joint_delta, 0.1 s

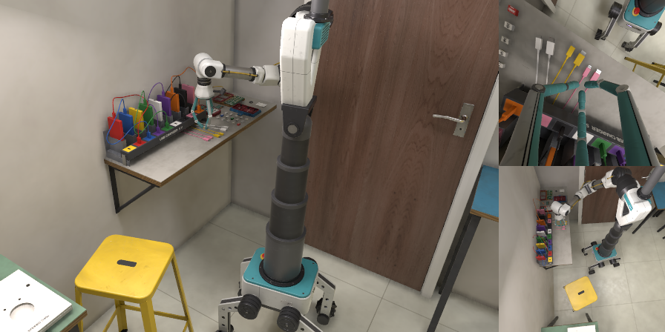R joints 20 38 -35 109 42 -102 -39, 481 -266 876, 0 -1 -100, 19 98 -1, 13, tips 0 -13 200, 11 6 200, -11 6 200. Torso joints 519. Base. Camera -279 1321 1737, 27 -81 -52, -94 -34 4

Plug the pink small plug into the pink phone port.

R497500498493497513497499i500500500m501500500 B500500500
